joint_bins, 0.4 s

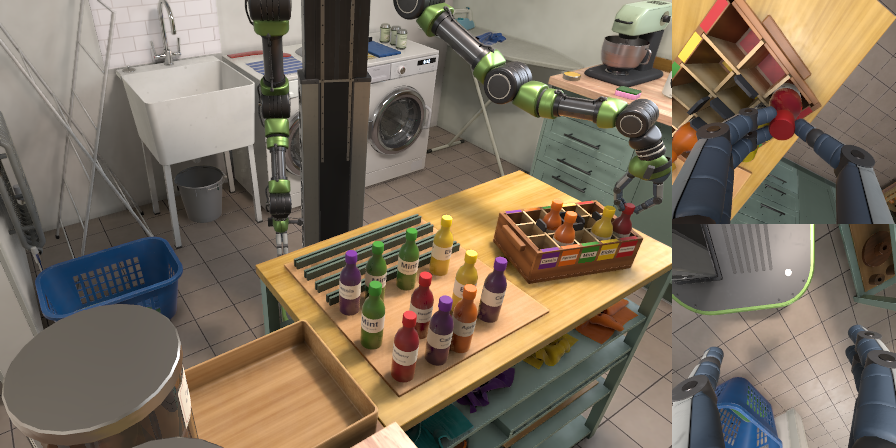R joints 3 -24 64 -2 -74 -2, 99 -223 573, 9 -1 -100, 100 -1 9, 126, tips 0 -75 146, 12 74 147, -12 74 147. L joints 35 56 40 -9 -61 -164, 673 656 1041, -5 -5 -100, 65 76 -7, 17, tips 0 18 144, 12 -16 146, -12 -17 147. Torso joints 706. Base. Camera 1658 -284 1731, -82 14 -56, 16 99 1

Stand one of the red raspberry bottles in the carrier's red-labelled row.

126 128 128 129 127 129 255 128 128 128 128 128 128 128 128 128 128 130 123 128 131 129 52 128 140 132 128 117 131 128 116 131 128 128 128 128
